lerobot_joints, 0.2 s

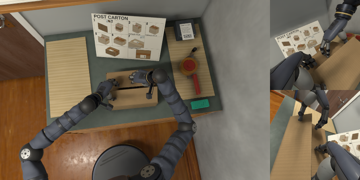R joints 29 56 -4 98 77 -94 -27, 496 -399 966, -9 -8 -99, 73 67 -12, 96, tips 12 -11 123, 22 100 126, 4 109 125, -13 107 122, -28 105 102. L joints 85 -2 -88 76 67 -44 51, 521 -253 988, -12 -36 -92, -75 64 -15, 57, tips 21 -6 124, 21 -78 125, 4 -79 125, -13 -79 121, -28 -81 109. Torso joints 673. Base. Camera 263 -237 2034, 20 -11 -97, -45 -89 0
{"right_j1.pos": 29.5, "right_j2.pos": 56.1, "right_j3.pos": -4.0, "right_j4.pos": 98.2, "right_j5.pos": 76.6, "right_j6.pos": -94.2, "right_j7.pos": -27.2, "right_grip.pos": 100, "right_thumb_x.pos": 12.5, "right_thumb_y.pos": -10.7, "right_thumb_z.pos": 123.2, "right_index_x.pos": 22.3, "right_index_y.pos": 99.8, "right_index_z.pos": 126.2, "right_middle_x.pos": 3.7, "right_middle_y.pos": 108.6, "right_middle_z.pos": 124.5, "right_ring_x.pos": -12.8, "right_ring_y.pos": 106.9, "right_ring_z.pos": 121.9, "right_little_x.pos": -27.9, "right_little_y.pos": 104.8, "right_little_z.pos": 101.9, "left_j1.pos": 84.9, "left_j2.pos": -2.2, "left_j3.pos": -88.2, "left_j4.pos": 76.5, "left_j5.pos": 66.8, "left_j6.pos": -43.8, "left_j7.pos": 51.0, "left_grip.pos": 60, "left_thumb_x.pos": 21.3, "left_thumb_y.pos": -6.1, "left_thumb_z.pos": 123.7, "left_index_x.pos": 20.9, "left_index_y.pos": -78.4, "left_index_z.pos": 125.1, "left_middle_x.pos": 3.7, "left_middle_y.pos": -78.5, "left_middle_z.pos": 125.1, "left_ring_x.pos": -12.6, "left_ring_y.pos": -79.0, "left_ring_z.pos": 121.5, "left_little_x.pos": -27.7, "left_little_y.pos": -81.0, "left_little_z.pos": 109.3, "t1.pos": 672.8, "forward.pos": 0.0, "left.pos": 0.0, "turn_left.pos": 0.0}

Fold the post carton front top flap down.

{"right_j1.pos": 30.0, "right_j2.pos": 56.1, "right_j3.pos": -4.8, "right_j4.pos": 97.6, "right_j5.pos": 76.2, "right_j6.pos": -94.7, "right_j7.pos": -27.3, "right_grip.pos": 100, "right_thumb_x.pos": 17.5, "right_thumb_y.pos": -14.8, "right_thumb_z.pos": 122.2, "right_index_x.pos": 21.3, "right_index_y.pos": 101.3, "right_index_z.pos": 125.8, "right_middle_x.pos": 3.7, "right_middle_y.pos": 104.6, "right_middle_z.pos": 126.5, "right_ring_x.pos": -12.7, "right_ring_y.pos": 107.1, "right_ring_z.pos": 121.8, "right_little_x.pos": -27.8, "right_little_y.pos": 104.9, "right_little_z.pos": 102.0, "left_j1.pos": 83.4, "left_j2.pos": -4.0, "left_j3.pos": -89.2, "left_j4.pos": 72.5, "left_j5.pos": 68.3, "left_j6.pos": -42.8, "left_j7.pos": 47.3, "left_grip.pos": 61, "left_thumb_x.pos": 8.6, "left_thumb_y.pos": -9.1, "left_thumb_z.pos": 123.7, "left_index_x.pos": 20.9, "left_index_y.pos": -82.7, "left_index_z.pos": 125.1, "left_middle_x.pos": 3.7, "left_middle_y.pos": -82.7, "left_middle_z.pos": 125.1, "left_ring_x.pos": -12.6, "left_ring_y.pos": -83.2, "left_ring_z.pos": 121.4, "left_little_x.pos": -27.7, "left_little_y.pos": -85.3, "left_little_z.pos": 109.4, "t1.pos": 671.8, "forward.pos": -0.1, "left.pos": 0.0, "turn_left.pos": 0.0}
